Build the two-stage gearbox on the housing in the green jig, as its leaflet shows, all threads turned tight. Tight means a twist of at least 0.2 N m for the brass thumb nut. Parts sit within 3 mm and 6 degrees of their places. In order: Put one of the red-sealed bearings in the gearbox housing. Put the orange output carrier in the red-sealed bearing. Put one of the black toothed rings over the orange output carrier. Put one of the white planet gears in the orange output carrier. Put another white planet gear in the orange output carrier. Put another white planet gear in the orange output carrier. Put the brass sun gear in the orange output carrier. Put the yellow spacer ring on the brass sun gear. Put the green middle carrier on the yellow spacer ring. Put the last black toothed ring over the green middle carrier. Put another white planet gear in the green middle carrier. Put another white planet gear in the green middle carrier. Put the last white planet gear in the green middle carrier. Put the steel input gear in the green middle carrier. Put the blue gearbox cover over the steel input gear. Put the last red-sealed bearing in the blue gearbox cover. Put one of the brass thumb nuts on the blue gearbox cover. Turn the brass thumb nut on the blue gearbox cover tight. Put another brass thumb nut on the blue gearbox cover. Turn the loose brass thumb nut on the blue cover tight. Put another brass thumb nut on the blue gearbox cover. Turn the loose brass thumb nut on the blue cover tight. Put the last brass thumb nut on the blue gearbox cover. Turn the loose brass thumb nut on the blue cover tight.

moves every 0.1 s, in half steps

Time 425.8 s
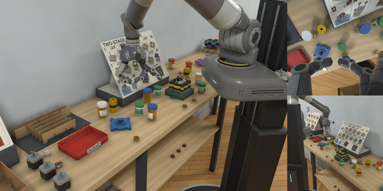C526 R493624526500600500590500543014t500481658i530625657m500518660r470624657e522505444

B500500450
R500500502 B500500445
B500500441
B500500437
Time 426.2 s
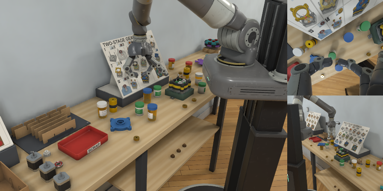C526 R501624545500600500596500527014t500481658i530625657m500518660r470624657e516505458

B500500434
R502500500 B500500430
B500500427
B500500424
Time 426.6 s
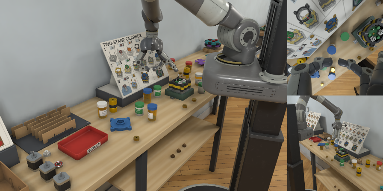C526 R516625566500600500600500505014t500481658i530625657m500518660r470624657e511505478

B500500422
B500500420
B500500418
B500500417
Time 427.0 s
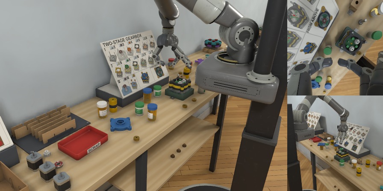C526 R538625586500600500598500480014t500481658i530625657m500518660r470624657e512505502

B500500416
B500500416
B500500416
B500500416
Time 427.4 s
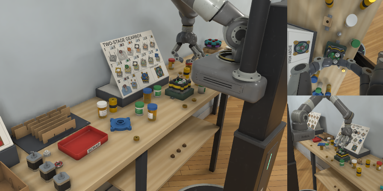C526 R566625600500600500590500456014t500481658i530625657m500518660r470624657e519505525

B500500416
B500500418
B500500420
B500500421
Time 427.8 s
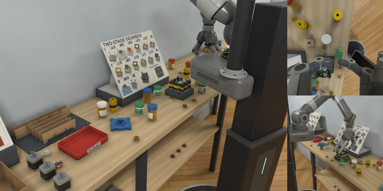C526 R595625606500600500576500435014t500481658i530625657m500518660r470624657e531505546

B500500423
B500500425
B500500429
B500500432
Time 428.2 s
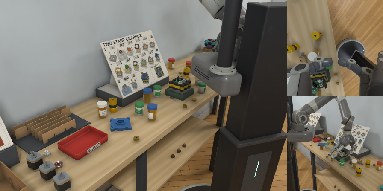C526 R622625606500600500559500419014t500481658i530625657m500518660r470624657e546505562

B500500436
B500500439
B500500443
B500500448
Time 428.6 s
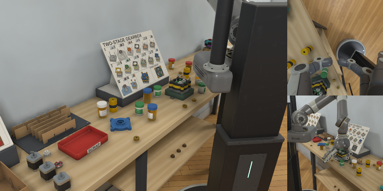C526 R644625600500600500543500410014t500481658i530625657m500518660r470624657e561505571

B500500453
B500500458
B500500463
B500500468
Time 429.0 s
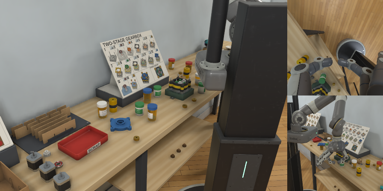C526 R656625595500600500532500405014t500481658i530625657m500518660r470624657e573505577

R498500500 B500500473
B500500478
B500500484
B500500490
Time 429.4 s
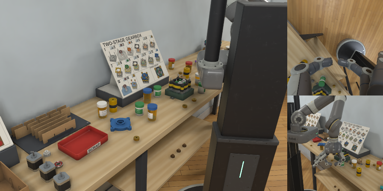C526 R664625591500600500525500403014t500481658i530625657m500518660r470624657e579505579

hold
B493500499
B479500500
R499498496 B464500500
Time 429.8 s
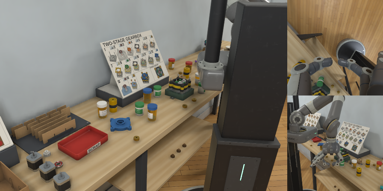C526 R664625586500600499525499403014t500481658i530625657m500518660r470624657e579506575

B453500500
B450500500
B453500500
B463500500
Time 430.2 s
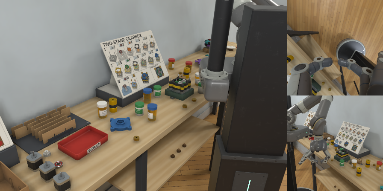C526 R661624564500600500525500403014t500481658i530625657m500518660r470624657e577505554

R500500502 B478500500
B493500503
B500500514
B501500529
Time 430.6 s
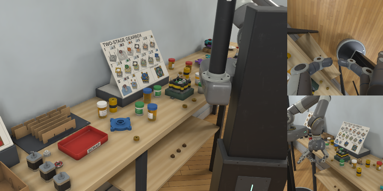C526 R658625563500600500528500404014t500481658i530625657m500518660r470624657e575505548

R498498498 B500500545
R496498499 B500500557
B500500564
B500500568
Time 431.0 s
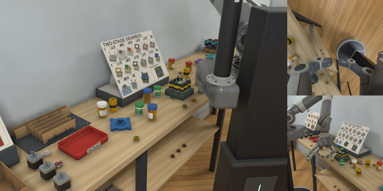C526 R638625571500600500544500410014t500481658i530625657m500518660r470624657e561505542

B500500568
B500500563
B500500554
B500500542
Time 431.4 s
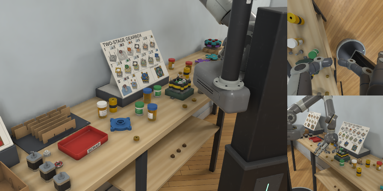C526 R617624576500600500560500420014t500481658i530625657m500518660r470624657e545506533

R502500500 B500500527
hold
R504500499
hold
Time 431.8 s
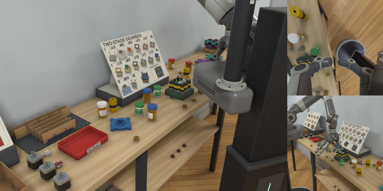C526 R614624576500600500562500422014t500481658i530625657m500518660r470624657e542506530

hold
hold
hold
hold
hold
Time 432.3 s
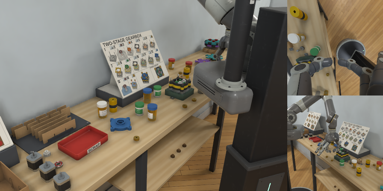C526 R614624576500600500562500422014t500481658i530625657m500518660r470624657e542505530

R479504486500498500500
R454508470500496500500
R426510455500492500500
R408512444500490500500
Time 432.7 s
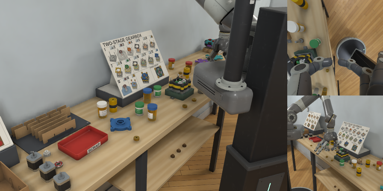C526 R604626570500600500565500424014t500481658i530625657m500518660r470624657e536504522

R399516435500490500500
R394516432500488500500
R390516431500488500500
R390516431498488500500e454506384
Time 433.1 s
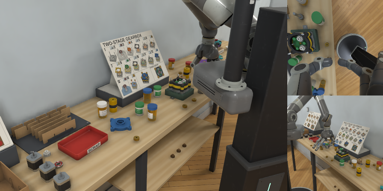C526 R581629555501600501571500430014t500481658i530625657m500518660r470624657e524502498

R392518433498488500500e462510383
R392518433498488502500e474510381
R392518431498488502500e484510381
R392516433500488502500
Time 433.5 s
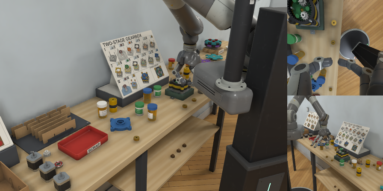C526 R554634538501600500578500437014t500481658i530625657m500518660r470624657e517505471

R392516433500488502500
R392518433498488502500
R390518433498488500500
R390516433498488500500
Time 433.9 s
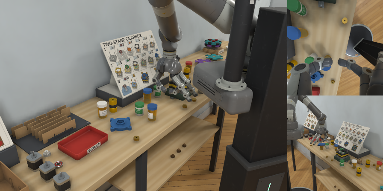C526 R529638523501600500583499445014t500481658i530625657m500518660r470624657e519509446

R392516431498488502500
R392518431498490502500e518512442
R392518433500488502500e524480477
R392516435500488502500e524458510
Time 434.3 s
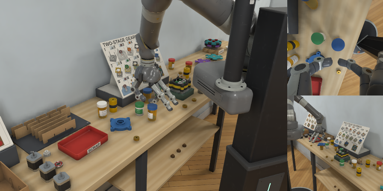C526 R505642507501600500588499452014t500481658i530625657m500518660r470624657e523510433

R392514433498488502500e517460525
R390514433498488502500e505472529
R390516433500488502500e497486527
R390516433500488502500e489512506
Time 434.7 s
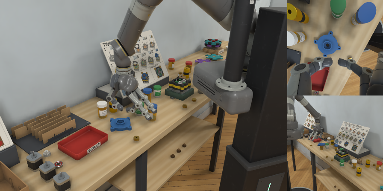C526 R481645492501600500592499461014t500481658i530625657m500518660r470624657e525505439

R390514433500490502500e482538481
R392516431500490502500e478552471
R392518431498488502500e477558474
R392516433498488502500e476560480
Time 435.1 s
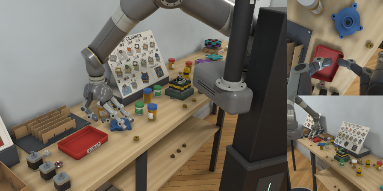C526 R460649478501600500595499467014t500481658i530625657m500518660r470624657e520516433

R392516433500488502500
R392516433500488502500
R394518434498488502500
R397516436498488502500
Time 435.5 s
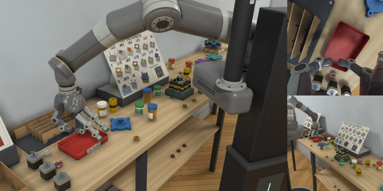C526 R433653461501600500597499477014t500481658i530625657m500518660r470624657e514531432

R406514444498490502500
R418512450498492502500
R432512460499492504500e476572525
R445510467499494504500e484566521
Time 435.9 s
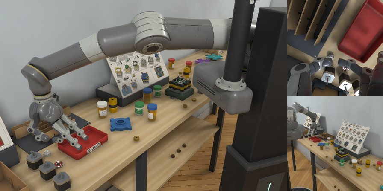C526 R416655450501600501599499483014t500481658i530625657m500518660r470624657e507549437

R465506478498496502500
R484502493
hold
hold
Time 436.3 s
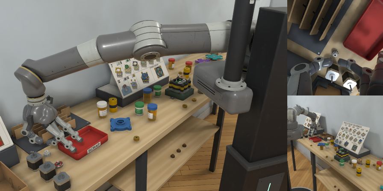C526 R412656448500600500599500484014t500481658i530625657m500518660r470624657e506556440

hold
hold
hold
hold
R502514502
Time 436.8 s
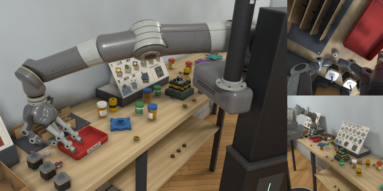C526 R412656448500600500599500484014t500481658i530625657m500518660r470624657e506555440

R502526502
R500532500
R498528500
R500524502
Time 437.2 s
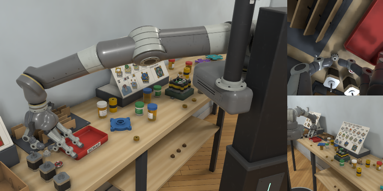C526 R413663448500600500599500484014t500481658i530625657m500518660r470624657e505560442

R500516500
R500508500
hold
hold
hold
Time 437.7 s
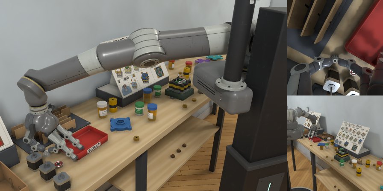C526 R412665448500600500599500484014t500481658i530625657m500518660r470624657e505561442

hold
hold
R502500498
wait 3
Rt500505500m500495500
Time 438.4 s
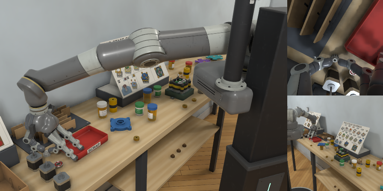C526 R413665448500600500599500484014t500481658i530625657m500518660r470624657e505561442

hold
Rt500505500m500495500
Rt500504500m500495500
Rt500499499m500499499
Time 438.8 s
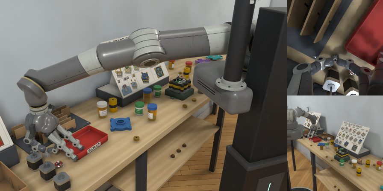C526 R413665448500600500599500484005t500485659i530625657m500514661r470624657e505561442

Rt500501498i500496503m500496497r500497503
Rt500502497i500493506m500494496r500493506
Ri500493506r500493506
R500496500t500504498i500492506m500495498r500492506
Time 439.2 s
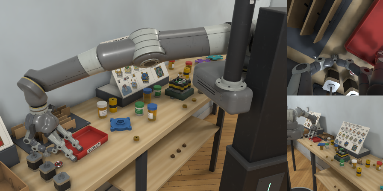C526 R413665448500600500599500484006t500484658i530620661m500513660r470620661e505561442

R500492500i500492506r500492506
R500490500i500492506r500492506
R502488500i500492505r500492505
R502490500i500492505m500494497r500492505
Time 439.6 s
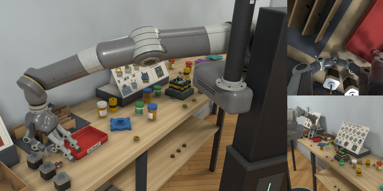C526 R413663448500600500599500484005t500484658i530609669m500513660r470610668e505560441

R500494500i500492505r500492505
Ri500492505r500492505
R500500502i500494503r500492504
hold
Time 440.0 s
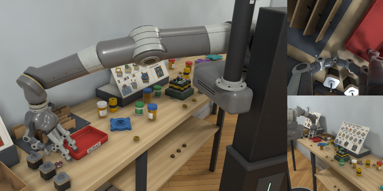C526 R413662448500600500599500484005t500484658i530601674m500513660r470601674e505560441

R502486502
R502464502i500497501r500497501
R509442506
R521426514500502500500
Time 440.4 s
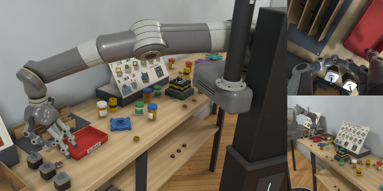C526 R413655449500600500599500484005t500484658i530596676m500513660r470595676e506553439

R537424526500504500500
R556436538502506498500
R572456548502508498500
R579476554500510498500
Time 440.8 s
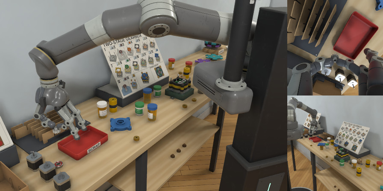C526 R425642457499600500598501480005t500484658i530596676m500513660r470595676e513533433

R582488556500510498500
R582496558502508498500e524452489
R582498558502508498500e523458494
R582498556502510498500
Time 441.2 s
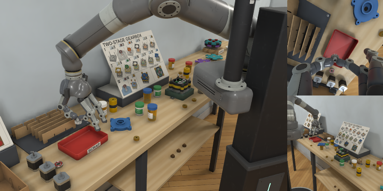C526 R443640469499600500596501473005t500484658i530596676m500513660r470595676e519520431

R582498558500510498500
R582498558500510498500
R580498558502510498500
R580498556502508498500
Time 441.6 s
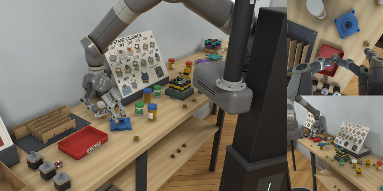C526 R461640482499600499594500466005t500484658i530596676m500513660r470595676e523511434

R580498558500508498500
R580498560500510498500
R579498563500508498500
R576498561500508498500
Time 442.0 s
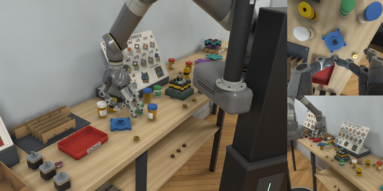C526 R478639496500600499592500460005t500484658i530596676m500513660r470595676e525503440

R575498563502508498500
R573496566502508498500e500482535
R572496568500508498500e497484541
R570498570500508500500e497486549
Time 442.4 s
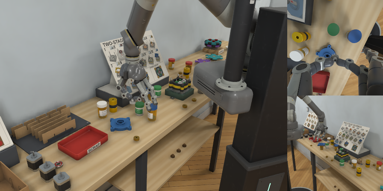C526 R494639510500600499589499454005t500484658i530596676m500513660r470595676e525498449

R570498570500506500500
R570496570500506498500
R570498570500506498500
R570498568500506498500
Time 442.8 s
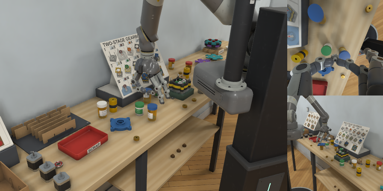C526 R510638526501600499587499450005t500484658i530596676m500513660r470595676e525496463

R570496570502508500500
R570496570502508500500
R568498573500506500500
R565498575500506498500
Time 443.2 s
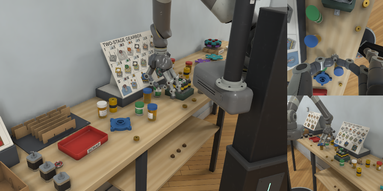C526 R525638542500600499584499446005t500484658i530596676m500513660r470595676e526494477

R563496576
R559496578502504500500
R554496582
R551496586500504500500
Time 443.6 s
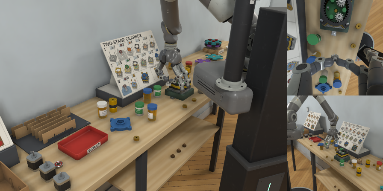C526 R538637559501600499582499443005t500484658i530596676m500513660r470595676e527496493

R547496587
R541496588
R536496587
R534498583
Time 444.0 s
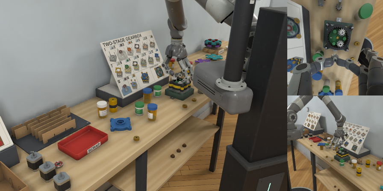C526 R547636579501600498582498442005t500484658i530596676m500513660r470595676e529501508

R527498570
R520496551
R514498530
R506500513
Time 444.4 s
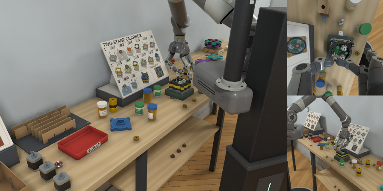C526 R552636590501600498582498442005t500484658i530596676m500513660r470595676e531505517

hold
hold
hold
R500498500
hold
